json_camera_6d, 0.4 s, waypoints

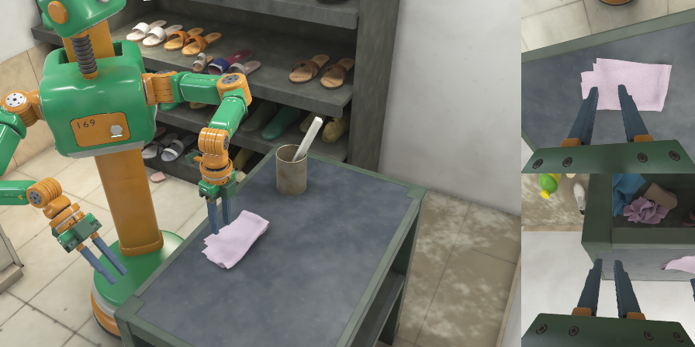R -308 215 1075, 63 77 9, 59 -55 59, 18. L -92 118 1176, 2 81 58, 62 -47 63, 31. Camera 877, -4 -79 -62
{"right": {"position": [-0.308, 0.215, 1.075], "rotation": [-0.502, 0.321, 0.803, 0.589, -0.553, 0.589], "gripper": 0.018}, "left": {"position": [-0.092, 0.118, 1.176], "rotation": [-0.786, -0.349, 0.511, 0.618, -0.468, 0.632], "gripper": 0.031}}

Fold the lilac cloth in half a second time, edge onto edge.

{"right": {"position": [-0.308, 0.216, 1.075], "rotation": [-0.501, 0.322, 0.803, 0.588, -0.554, 0.589], "gripper": 0.018}, "left": {"position": [-0.126, 0.145, 1.146], "rotation": [-0.750, -0.521, 0.409, 0.657, -0.515, 0.550], "gripper": 0.031}}
